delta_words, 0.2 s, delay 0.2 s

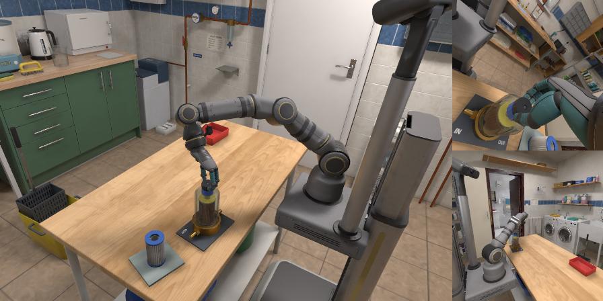R -23 547 731, 0 100 1, 60 1 -80, 30, tips 14 18 104, 17 61 105, 3 61 105. Base. Camera 1558, 3 50 86, 100 -6 0

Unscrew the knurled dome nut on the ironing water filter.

R near 1 cw 2 close 13t500499500i500501500m500501500 B500500500
